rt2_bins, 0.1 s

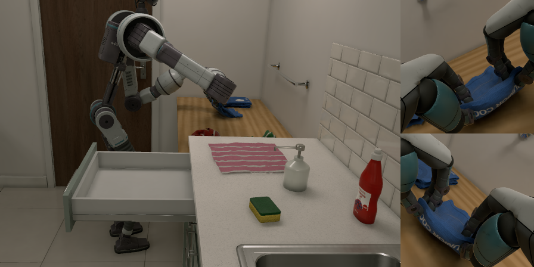R 587 -21 894, 12 15 -98, 97 19 15, 7, tips 23 48 151, 29 73 154, 6 76 153. L 593 93 896, 13 -16 -98, -96 23 -16, 4, tips 22 -48 152, 29 -73 154, 5 -73 153. Base. Camera -419 -2109 1503, 37 87 -33, 93 -38 5

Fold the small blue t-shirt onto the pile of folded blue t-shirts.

0 130 129 134 130 126 128 255 128 128 128 128 128 128 128 128 128 131 129 134 128 128 128 255 128 128 128 128 128 128 128 128 128 128 128 128
